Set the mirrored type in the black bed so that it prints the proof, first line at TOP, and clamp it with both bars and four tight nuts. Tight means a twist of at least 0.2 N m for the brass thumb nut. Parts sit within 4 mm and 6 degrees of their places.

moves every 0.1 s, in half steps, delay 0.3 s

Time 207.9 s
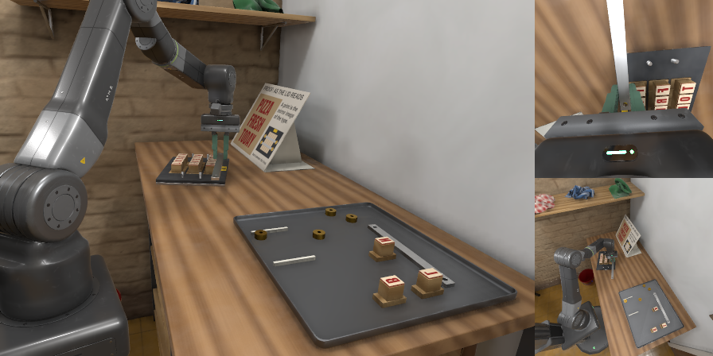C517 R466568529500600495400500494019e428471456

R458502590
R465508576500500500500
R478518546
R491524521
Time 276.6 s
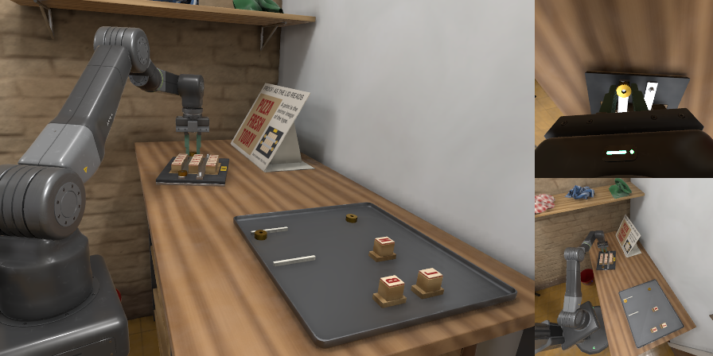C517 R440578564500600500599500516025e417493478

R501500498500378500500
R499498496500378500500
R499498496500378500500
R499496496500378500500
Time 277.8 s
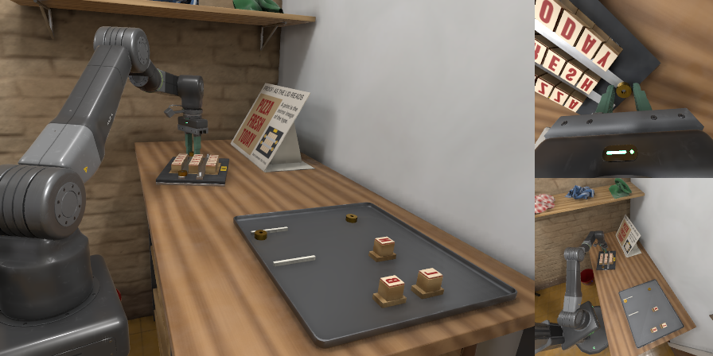C517 R440578564501600500413500549033e417493478

R500498498498378500500
R500498498500378500500
R499498496500378500500
R499498496500378500500
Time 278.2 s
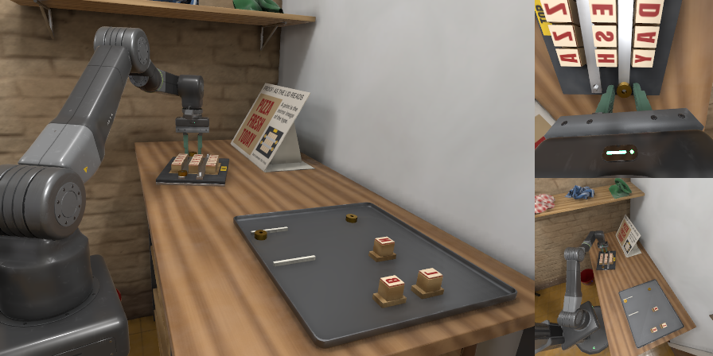C517 R440578564500600499407500462033e417494478

R500498498500380500500
R500498498500380500500
R500498498500378500500
R499498496500378500500
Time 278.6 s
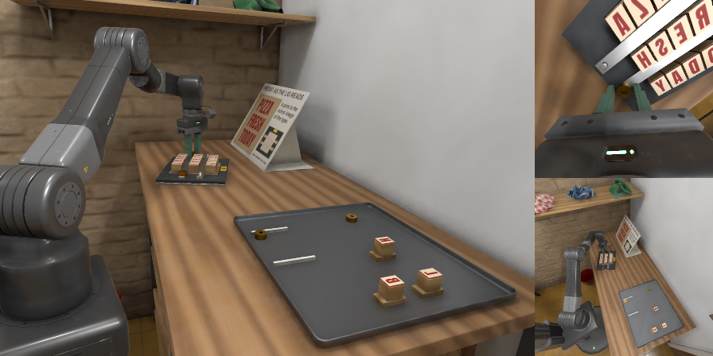C517 R440578564500600500483500402033e417494478

R499498496500378500500
R500496498500378502500
R500498498500378502500
R500498498500406500467
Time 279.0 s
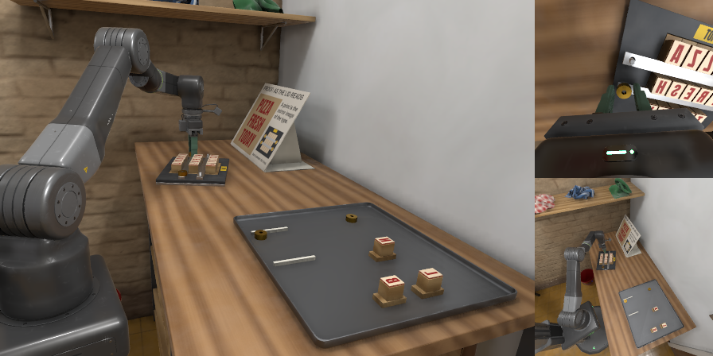C517 R440578564500600499567499425033e417493478

R499498496502452500500
hold
R500496498500498500500
hold
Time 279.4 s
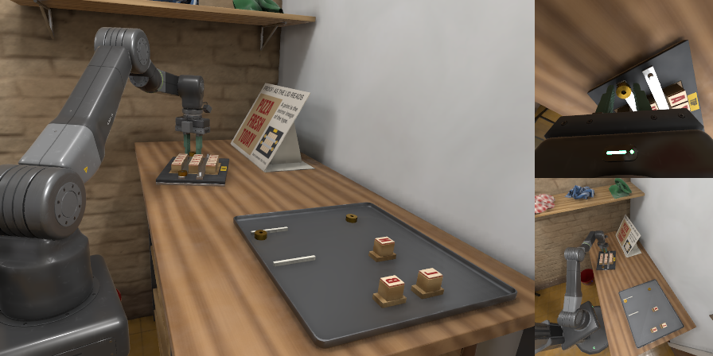C517 R440578564500600500596500471033e417493478

R500498498
hold
hold
hold
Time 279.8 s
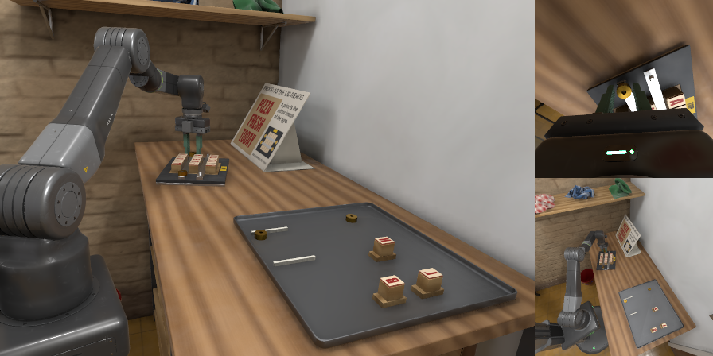C517 R440578565500600500596500472026e417493478

hold
hold
R501498494
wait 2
R501498494500550500500
R501498494500600500500
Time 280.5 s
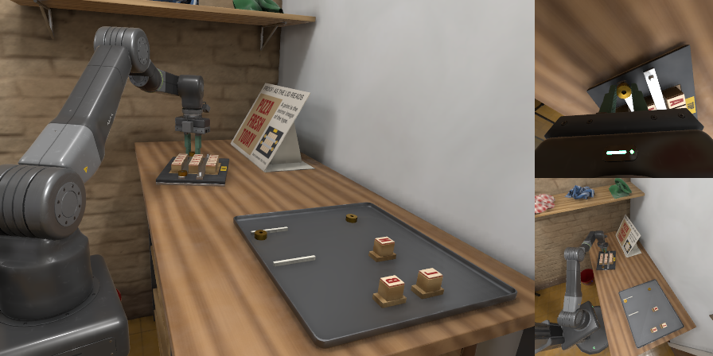C517 R440578565500600500596500472025e417493478

R501498494500620500500
R501498494500622500500
R501498494500624500500
R501498494500624500500
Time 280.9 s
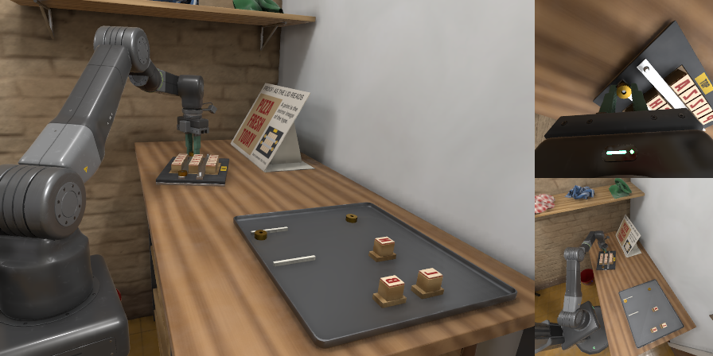C517 R440578564500600500556500417025e417493478

R501498494500622500500
R501498494500622500500
R501498496500624500500
R501498496500624500500
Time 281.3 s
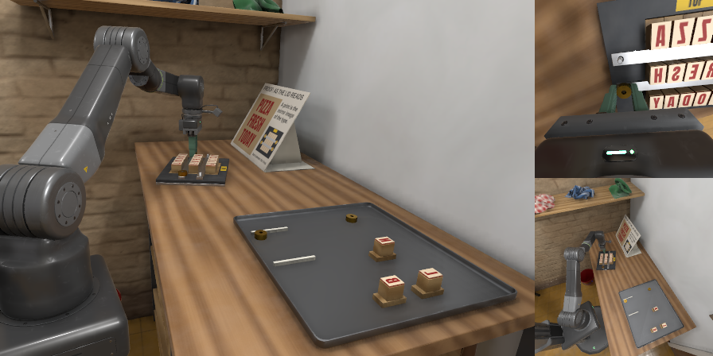C517 R440578564500600500481500402025e417493478

R501498496500624500500
R501498496500622500500
R501498496500622500500
R501498496500624500500
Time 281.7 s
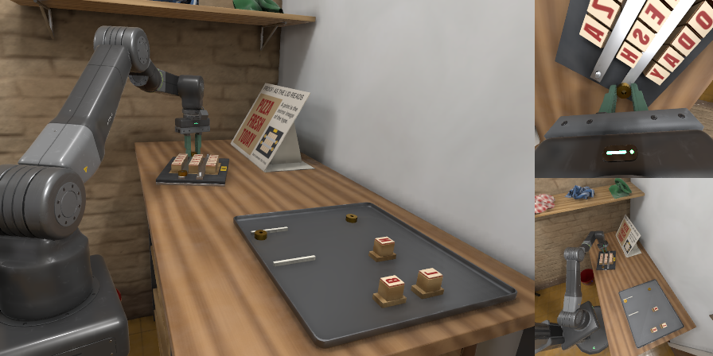C517 R440578564500600500407500464025e417493478

R501498496500624500500
R503498497500624500500
R503498497500624500500
R503498495500622498500
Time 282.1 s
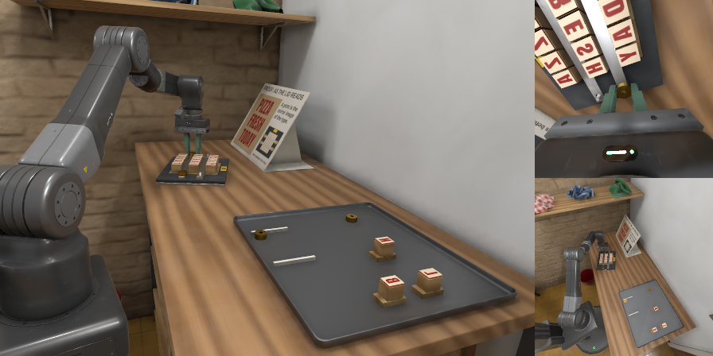C517 R440578564500600500409500540025e417493478

R503498495500622498500
R503498495500624500500
R503498495500624500500
R505498495500624498500
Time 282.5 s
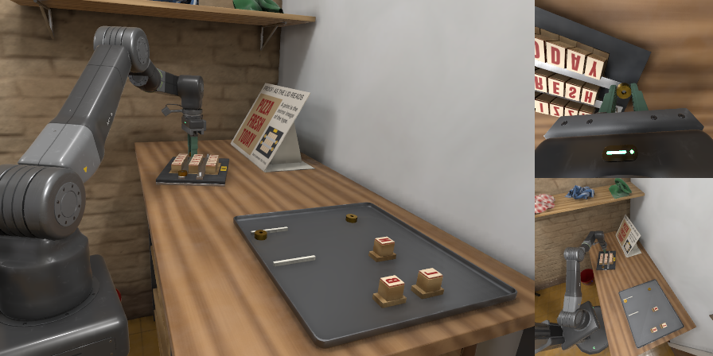C517 R440578564500600500474500597025e417493478

R505498495500624498500
R504498493500622498500
R502498493500622498500
R502498493500616500510
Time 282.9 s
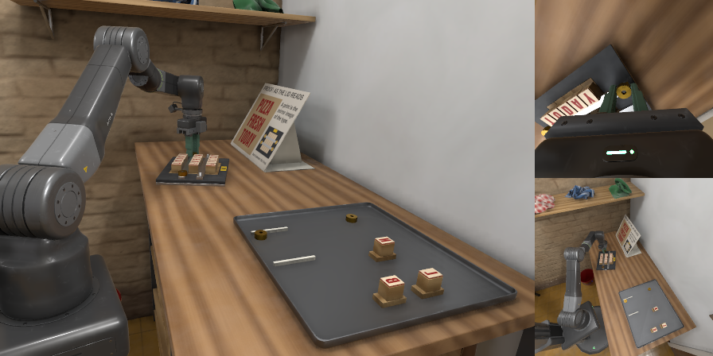C517 R440578564500600500560500580025e417493478

R502498493498574500508
R502498493498522499500
R502498493500458498500
R499496496500406500500
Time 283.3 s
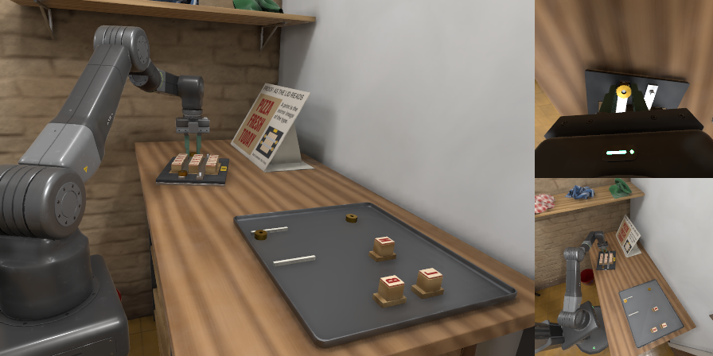C517 R440579564500600500598500518025e417493478

R500496498500382500500
R500498498500378500500
R500498498500378500500
R500498498500380500500
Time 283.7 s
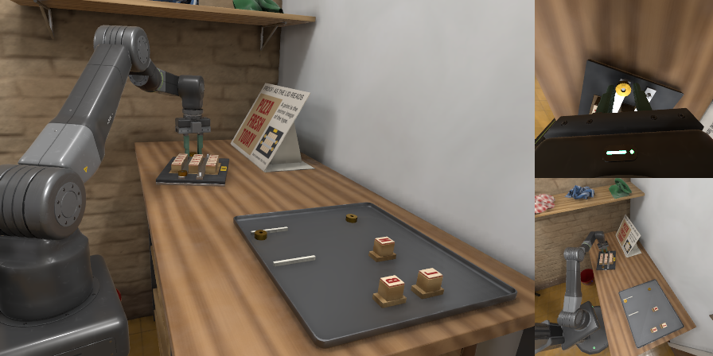C517 R440578564500600500575500566033e417493478

R500498498500380500500
R499498496500378500500
R499498496500378500500
R500496498500378500500
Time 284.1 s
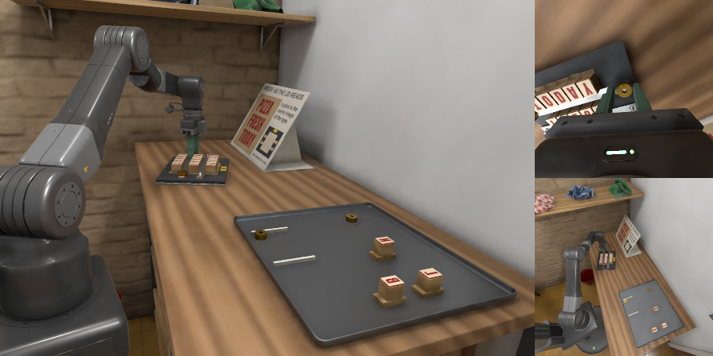C517 R440578564500600500484500599033e417493478

R500496498500378500500
R500498498500378500500
R499498496500378500500
R499498496500380500500
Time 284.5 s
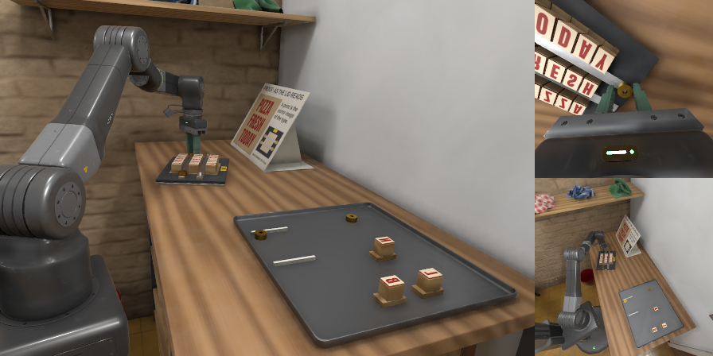C517 R440578564500600500419500558033e417493478

R500498498500380498500
R500498498500378498500
R500498498500378500500
R499496496500378500500
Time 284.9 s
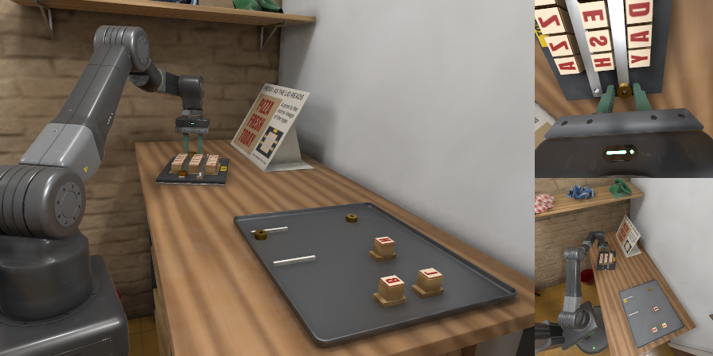C517 R440578564500600500404500473033e417493478

R500496498500378500500
R500498498500378500500
R500498498500380500500
R499498496500380500500
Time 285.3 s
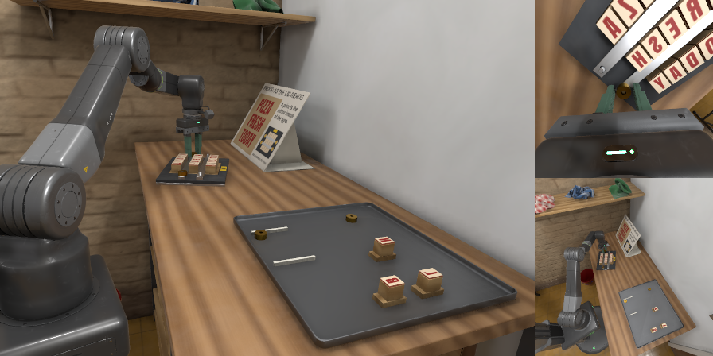C517 R440578564500600500472500404033e417493478

R499496496500378500500
R500498498500378500500
R500498498500378500500
R500498498500386500467
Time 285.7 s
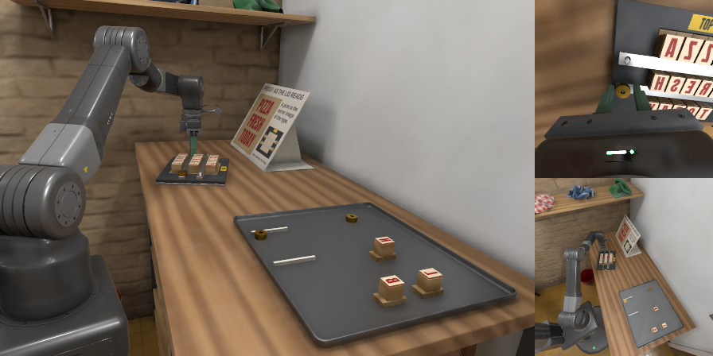C517 R440578564500600500548500412033e417493478

R499496496500428500500
R499498496500472500500
hold
hold
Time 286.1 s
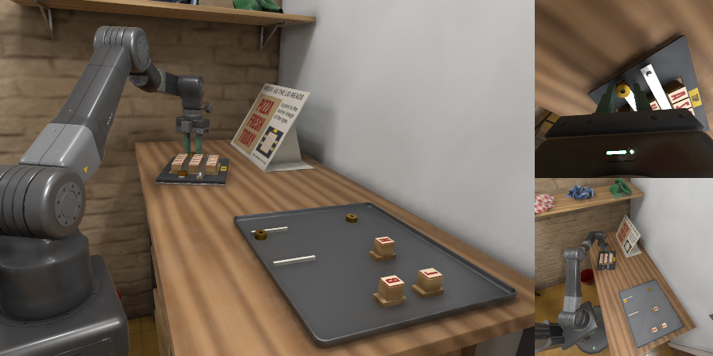C517 R440578564501600500595499469033e417493478

hold
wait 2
R501498498500550500500
R501498498500600500500
R503498497502620500500
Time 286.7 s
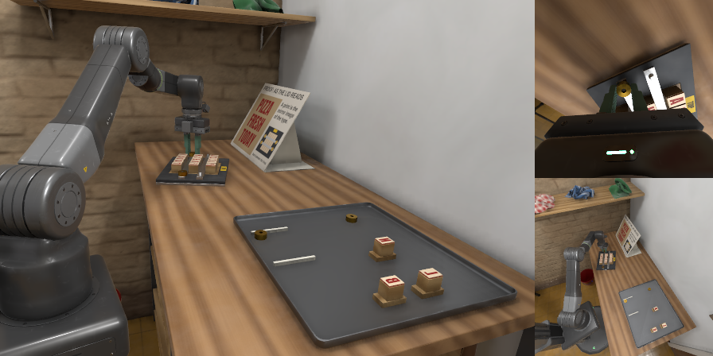C517 R440578564500600500596500472025e417493478

R503498497502622500500
R503498497500624500500
R503498495500626500500
R505498495500624500500
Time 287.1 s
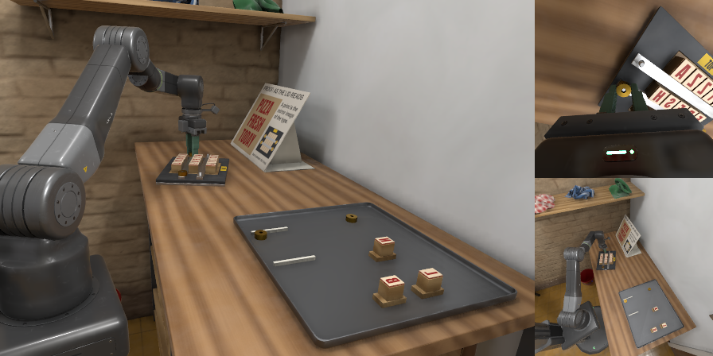C517 R440578564500600500548500412025e417493478

R505498495500624500500
R505498495500624498500
R504498493500624498500
R504498493500624498500
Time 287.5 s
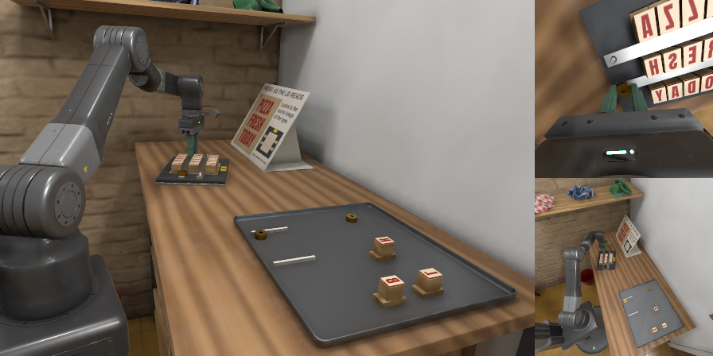C517 R440578564500600500461500408025e417493478

R504498493498624500500
R502498493498624500500
R502498493498624500500
R502498491498624500500
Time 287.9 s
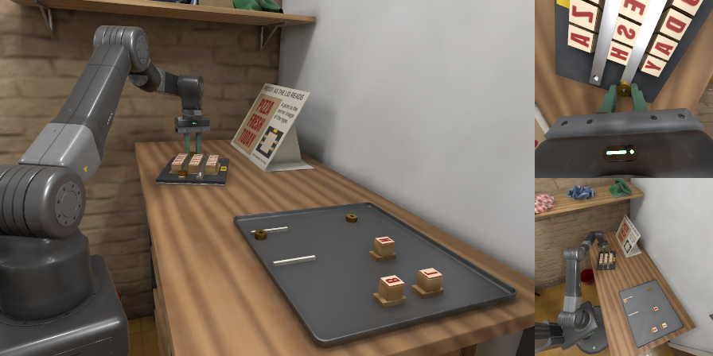C517 R440578565500600501404500474025e417493478

R502498491498624500500
R502498491498624500500
R500498492500624500500
R501498494500624500500
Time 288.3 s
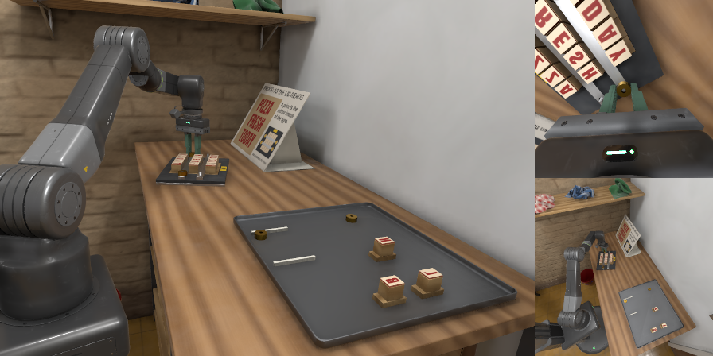C517 R440578565500600500419500559025e417493478

R501498494500624500500
R501498494500624500500
R501498494500624500500
R501498496500624500500
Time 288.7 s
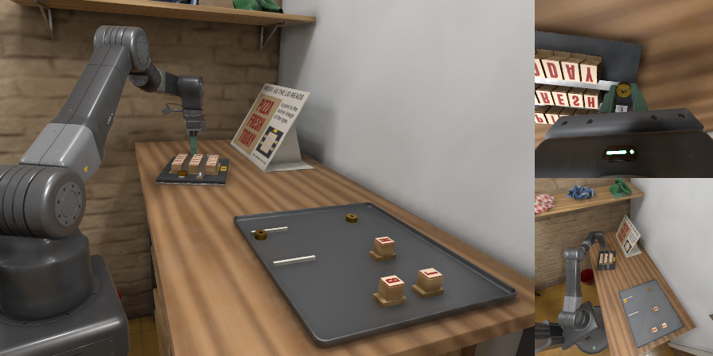C517 R440578564501600500496500600025e417493478

R501498496500624500500
R501498496500624500500
R501498496500616500510
R501498496500574500508
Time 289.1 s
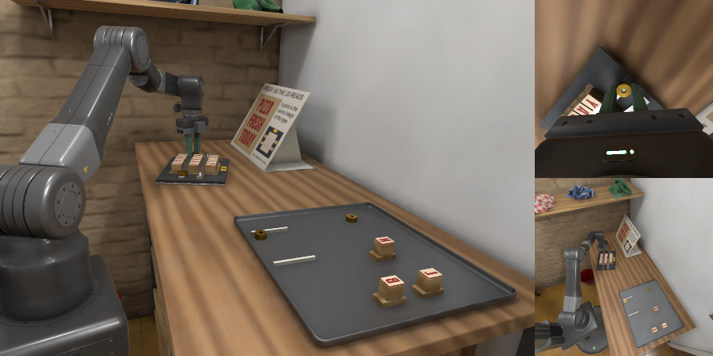C517 R440578564501600500576500565025e417493478

R501498498500522500500
R500498498500458500500
R498498499500406500500
R499498496500384500500
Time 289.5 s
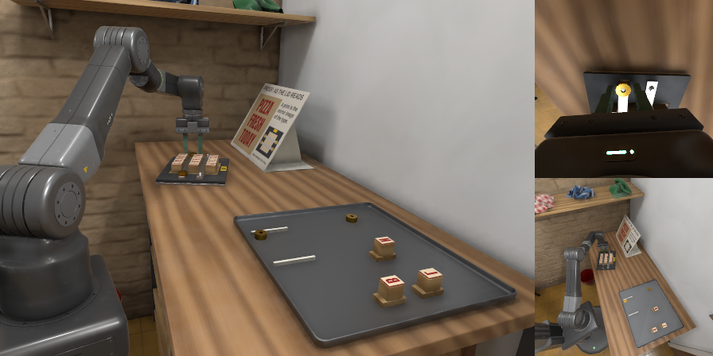C517 R440578564500600499599500517035e417493478

R499498496500378502500
R500498498500378502500
R500496498500378500500
R500496498500378500500
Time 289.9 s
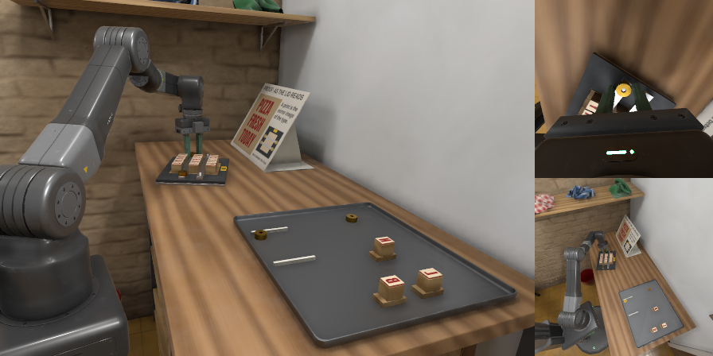C517 R440579564500600500549500587033e417493478

R499498496500378500500
R499498496500380500500
R500498498500380500500
R500496498500378500500
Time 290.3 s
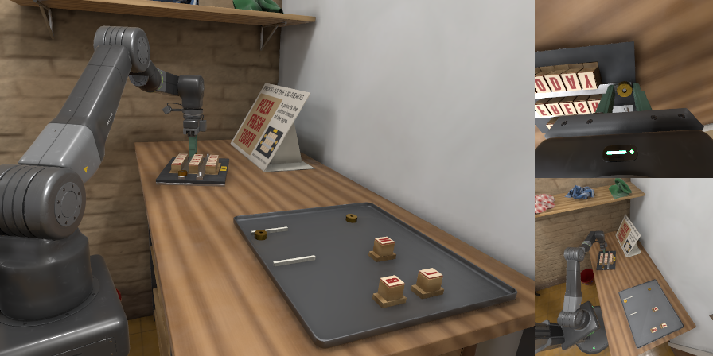C517 R440579564500600500462500593033e417493478

R500498498500378500500
R499498496500378500500
R499498496500378500500
R500496498500378500500
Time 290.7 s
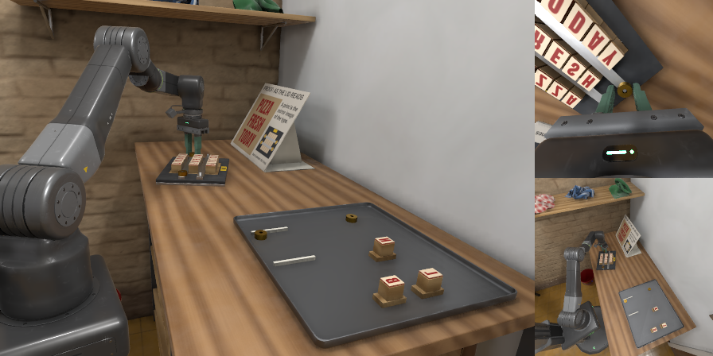C517 R440578564500600500404500528033e417493478

R500496498500380500500
R500498498500380500500
R499498496500378500500
R499498496500378500500
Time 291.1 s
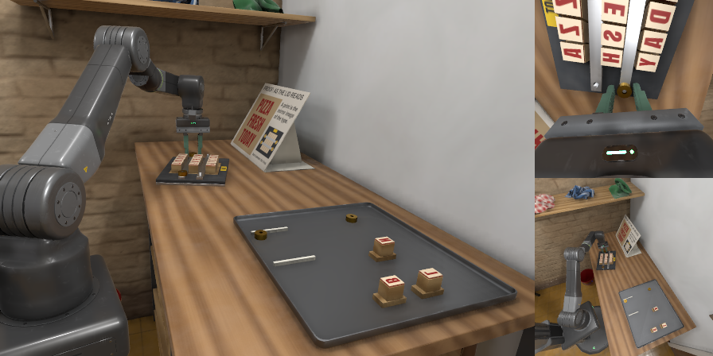C517 R440578564500600500412500452033e417493478

R500498498500378500500
R500498498500378500500
R500498498500378500500
R499498496500378500500
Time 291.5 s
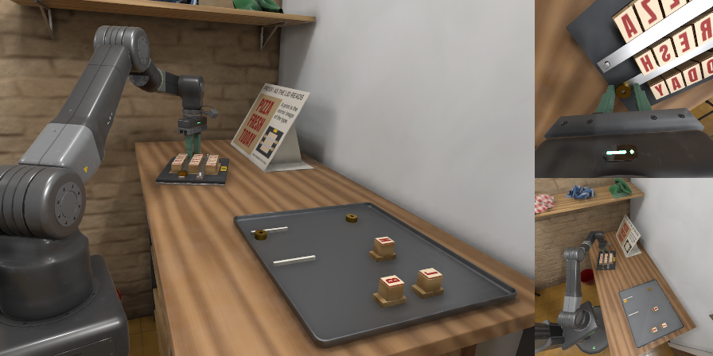C517 R440578564500600500483500401033e417493478

R499498496502380500500
R500496498502380500500
R500496498500386500467
R500498498500426500500
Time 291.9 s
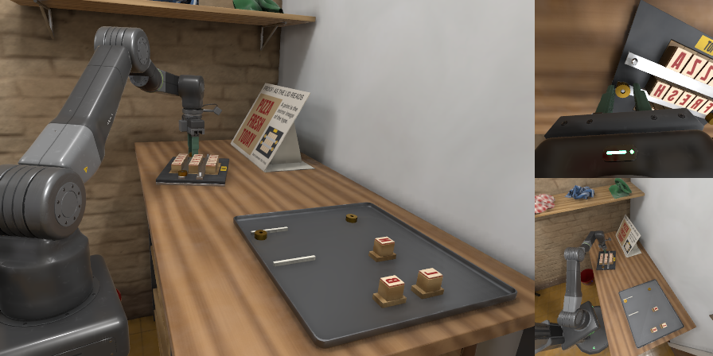C517 R440578564500600500566500425033e417493478

R500498498500472500500
hold
hold
hold
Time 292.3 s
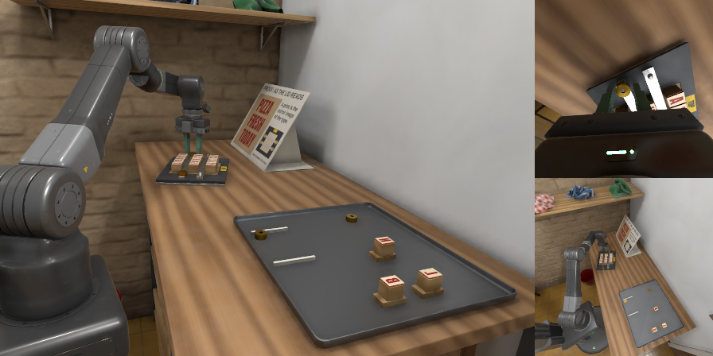C517 R440578564500600500596500471025e417493478

hold
R501498496500550500500
R501498496500600500500
R503498495500620500500
R503498495500622500500
R503498495500624500500
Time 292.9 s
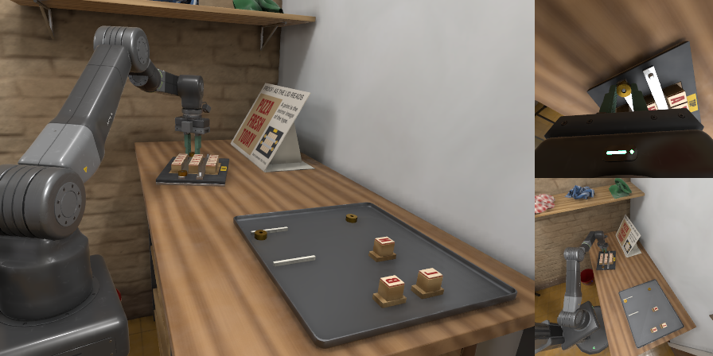C517 R440578564500600500586500450025e417493478

R503498495500624500500
R503498495500624498500
R503498495500624498500
R503498495500624498500
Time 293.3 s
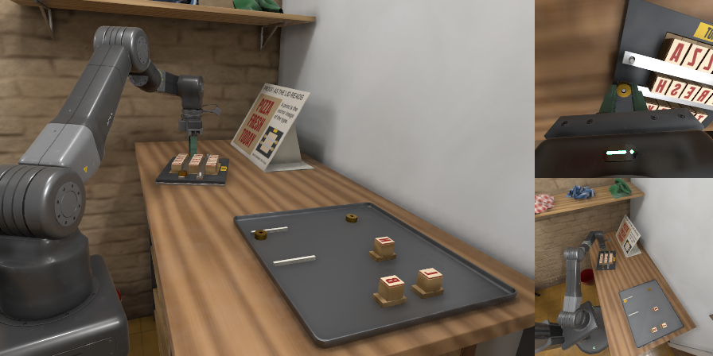C517 R440578564500600500504500400025e417493478

R503498495500624500500
R502498493500624500500
R502498493500624498500
R502498493498624499500
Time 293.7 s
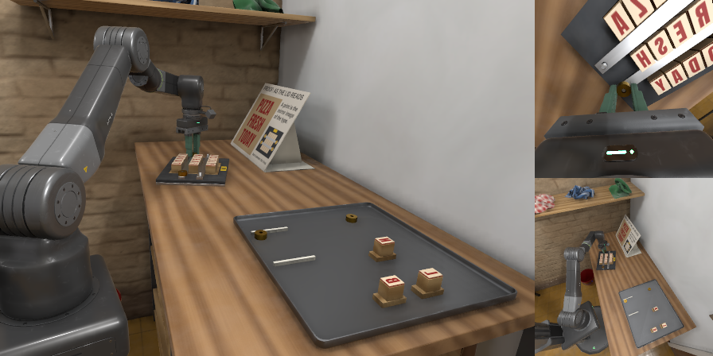C517 R440578564500600500432500426025e417493478

R502498493500624500500
R502498493500624500500
R502498493498624500500
R502498493498624500500
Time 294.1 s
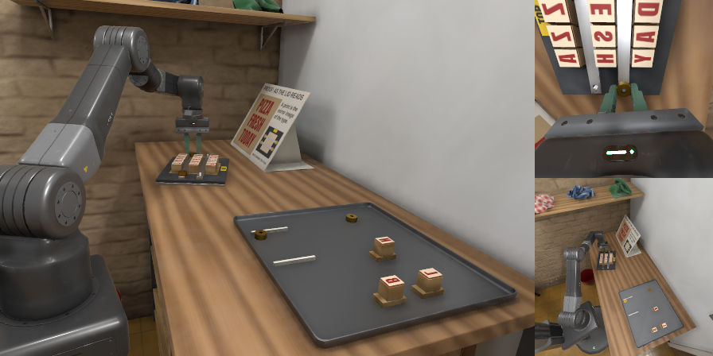C517 R440578564500600500400500507025e417493478

R502498493500624500500
R501498494500624500500
R501498494500624500500
R501498494500624500500
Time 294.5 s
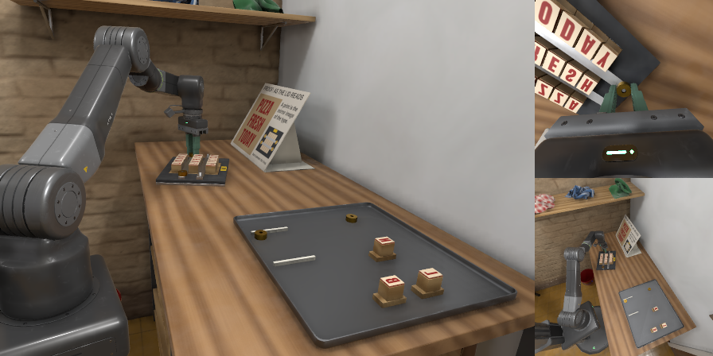C517 R440578564500600500443500582025e417493478

R501498494500624500500
R501498496500624500500
R501498496500624500500
R501498496500624500500
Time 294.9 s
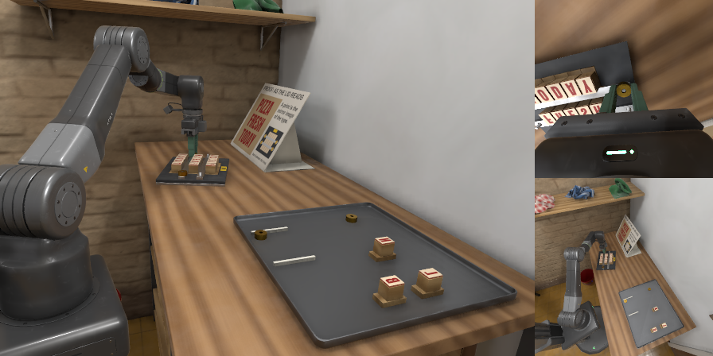C517 R440578564500600500529500596025e417493478

R501498496500616500510
R501498496500576500508
R501498496500524500500
R501498496500458500500
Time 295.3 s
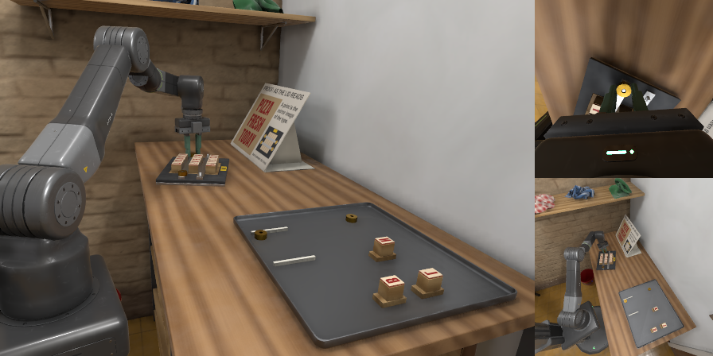C517 R440579564500600500593500537025e417493478

R501498496500406500500
R500496498500384500500
R500496498500380500500
R499498496500378500500
